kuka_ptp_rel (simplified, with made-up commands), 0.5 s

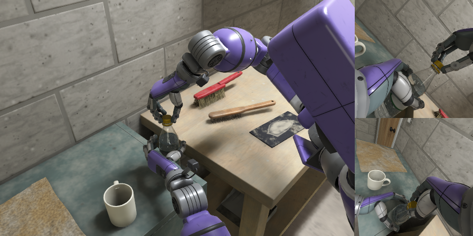R joints 149 71 -89 118 -98 86 -129, 489 -278 1105, 0 0 -100, 100 -8 0, 20, tips 15 28 125, 21 62 125, 4 65 125, -12 57 122. L joints 70 -3 -53 94 -149 31 -94, 488 -287 1010, -17 -98 -11, -98 17 -4, 71, tips 15 -4 125, 21 -90 126, 4 -90 125, -12 -90 122. Torso joints 371. Camera 395 368 1585, 8 -80 -59, -100 -7 -4

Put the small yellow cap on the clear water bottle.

R: PTP_REL {A1 0.12, A2 -1.23, A3 0.18, A4 1.39, A5 -0.74, A6 1.48, A7 4.23}
R: GRIP(5.1)
R: SET_thumb({thumb_x 0.7, thumb_y 6.0, thumb_z -3.0})
R: SET_index({index_x -0.4, index_y -3.1, index_z -1.2})
R: SET_middle({middle_x 0.5, middle_y -2.4, middle_z -0.6})
L: PTP_REL {A1 -0.58, A2 1.63, A3 0.22, A4 2.08, A5 0.43, A6 0.47, A7 0.11}
L: GRIP(60.2)
L: SET_thumb({thumb_x -0.1, thumb_y -5.1, thumb_z 0.0})
L: SET_index({index_x 0.0, index_y 7.0, index_z 0.0})
L: SET_middle({middle_x 0.0, middle_y 8.9, middle_z 0.0})
L: SET_ring({ring_x 0.1, ring_y 9.0, ring_z 0.0})
